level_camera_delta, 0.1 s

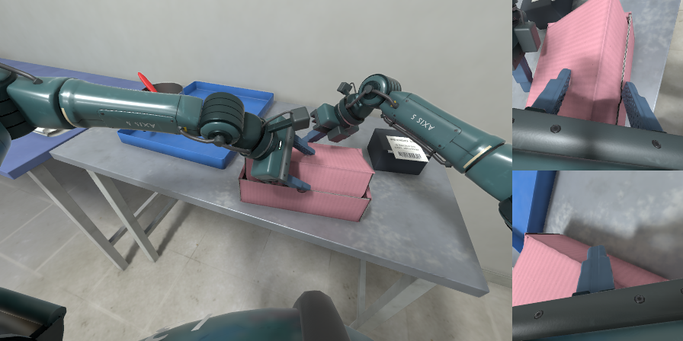R 139 350 502, -52 79 33, 85 44 29, 0. L 101 303 337, 72 66 21, -20 49 -85, 66. Base. Camera 426, 0 68 74, 100 0 0

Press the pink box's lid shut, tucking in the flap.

R500500500 L498502495485500504506 B500500500
